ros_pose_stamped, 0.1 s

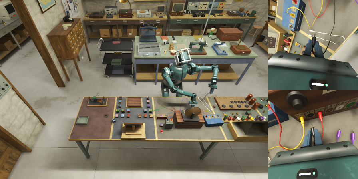R 567 15 867, 56 -16 -82, -27 -96 0, 11. L 483 297 1054, 40 -18 -90, -91 0 -41, 11. Base. Camera 1551 -1059 2500, -69 16 -71, 25 97 -2
right_pose: {position: {x: 0.5668, y: 0.0146, z: 0.8668}, orientation: {x: 0.944, y: -0.131, z: 0.300, w: 0.041}}
right_gripper: {position: 0.0115}
left_pose: {position: {x: 0.4826, y: 0.2970, z: 1.0538}, orientation: {x: -0.676, y: 0.702, z: -0.208, w: 0.084}}
left_gripper: {position: 0.0115}
base: {forward: 0.0000, left: 0.0000, turn_left: 0.000}

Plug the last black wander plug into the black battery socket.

right_pose: {position: {x: 0.5778, y: 0.0123, z: 0.8584}, orientation: {x: 0.944, y: -0.132, z: 0.299, w: 0.037}}
right_gripper: {position: 0.0000}
left_pose: {position: {x: 0.4822, y: 0.2964, z: 1.0537}, orientation: {x: -0.678, y: 0.701, z: -0.207, w: 0.085}}
left_gripper: {position: 0.0000}
base: {forward: -0.0001, left: 0.0000, turn_left: 0.000}
